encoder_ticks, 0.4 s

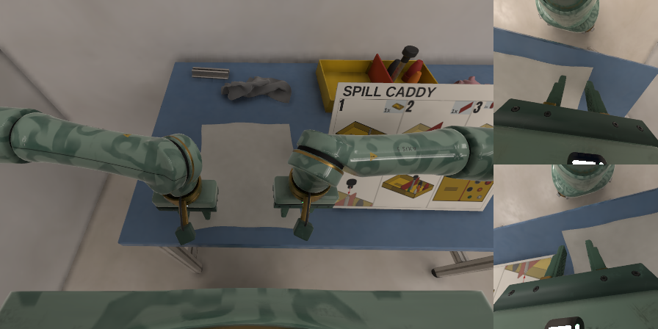R joints 70 35 -92 128 -151 111 -122, 308 -108 63, -1 -1 -100, 1 100 -1, 37. L joints 80 35 -103 129 96 -98 127, 305 112 59, 0 0 -100, 2 100 0, 37. Torso joints 369. Base. Head 0 57. Camera 125 0 542, 54 0 -84, 0 -100 0
2850,2444,1007,3507,326,3306,665,37,2963,2443,874,3519,3143,934,3488,37,369,0,0,2048,2047,2699

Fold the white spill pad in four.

2832,2434,969,3473,313,3249,686,37,2921,2435,862,3493,3086,952,3474,37,369,0,0,2048,2047,2699
